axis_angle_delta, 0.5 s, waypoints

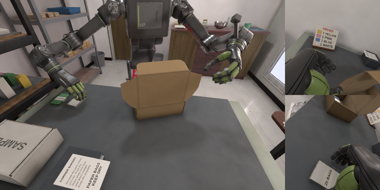R 436 -457 48, 1 0 -100, 51 86 1, 73, tips 15 3 124, 21 90 126, 4 90 126, -13 91 122, -27 92 108. L 632 115 210, -1 -85 -53, -100 -1 3, 40, tips 15 -19 124, 21 -74 125, 4 -74 126, -13 -75 121, -27 -77 109. Base. Camera 1009 -226 437, -78 15 -61, 19 98 -1

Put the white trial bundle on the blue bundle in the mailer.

right position: 0.1 0.1 -2.9; rotation: -0.22 -0.04 -0.97 0.5; gripper: 6.9; thumb: 0.1 0.2 0.0; index: 0.0 -0.2 0.0; middle: 0.0 -0.2 0.0; ring: 0.0 -0.1 0.0; little: 0.0 -0.1 0.0
left position: 0.0 0.0 0.0; rotation: 0.30 -0.59 -0.75 0.2; gripper: 4.0; thumb: 0.0 0.0 0.0; index: 0.0 0.0 0.0; middle: 0.0 -0.1 -0.1; little: 0.0 0.0 0.0
base: 0.0 0.0 0.0
